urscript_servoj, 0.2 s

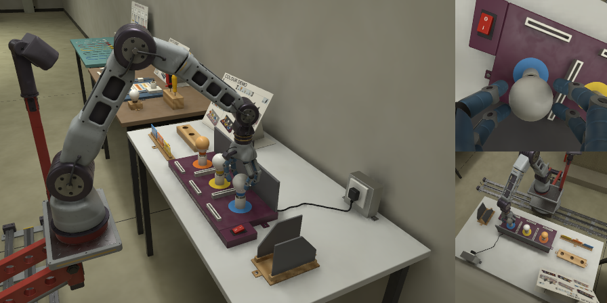R joints 12 25 105 0 51 -124, 815 -107 139, 0 0 -100, -37 93 0, 58, tips 18 -37 146, 18 36 146, -18 37 146, -18 -37 146. Torso joints 371. Camera 277 -1055 807, 40 79 -46, 90 -44 2
servoj([0.2047, 0.4332, 1.8269, 0.0061, 0.8827, -2.1574])
rq_move(139)
set_thumb([0.018, -0.037, 0.146])
set_index([0.018, 0.036, 0.146])
set_middle([-0.018, 0.037, 0.146])
set_ring([-0.018, -0.037, 0.146])
set_torso([0.371])

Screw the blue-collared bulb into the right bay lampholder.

servoj([0.2032, 0.4342, 1.8256, 0.0037, 0.8839, -2.1586])
rq_move(140)
set_thumb([0.018, -0.036, 0.146])
set_ring([-0.018, -0.036, 0.146])
